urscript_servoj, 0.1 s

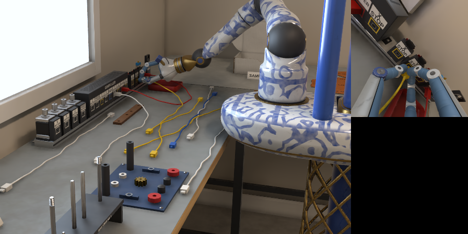R joints 78 71 44 95 -75 -24 73, 621 -339 57, 93 4 -36, 18 -92 35, 4, tips 0 -13 145, 1 1 140, -10 11 145. Torso joints 584. Base. Camera -40 1513 527, 26 -92 -31, -96 -28 2
servoj([1.3680, 1.2430, 0.7649, 1.6654, -1.3074, -0.4205, 1.2688])
rq_move(248)
set_thumb([0.000, -0.013, 0.145])
set_index([0.001, 0.001, 0.140])
set_middle([-0.010, 0.011, 0.145])
set_torso([0.584])
set_base([0.000, 0.000, 0.0000])

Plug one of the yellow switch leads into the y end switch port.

servoj([1.3630, 1.2639, 0.7753, 1.6371, -1.3734, -0.4064, 1.3643])
rq_move(255)
set_thumb([0.000, 0.000, 0.138])
set_index([-0.002, 0.000, 0.139])
set_middle([0.003, -0.007, 0.135])
